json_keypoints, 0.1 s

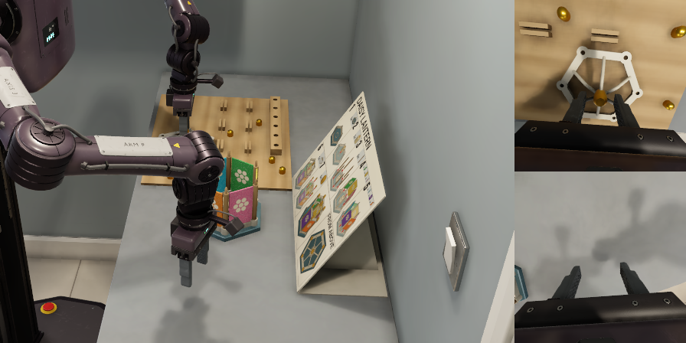R 481 -231 95, -1 0 -100, -19 -98 0, 64. L 311 333 62, 0 0 -100, 17 -99 0, 44. Base. Camera 768 -1345 1123, -12 82 -57, 98 18 4
{"right": {"points": [482.2, -230.8, 215.5, 489.4, -189.6, 95.5, 473.3, -271.5, 95.4]}, "left": {"points": [310.3, 332.5, 181.8, 316.2, 300.8, 61.8, 305.3, 364.3, 61.8]}, "base": [0.0, 0.0, 0.000]}

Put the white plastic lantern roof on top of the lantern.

{"right": {"points": [482.3, -231.3, 215.4, 489.5, -189.9, 95.5, 473.3, -271.8, 95.3]}, "left": {"points": [310.7, 331.8, 179.8, 316.7, 300.1, 59.8, 305.7, 363.6, 59.8]}}
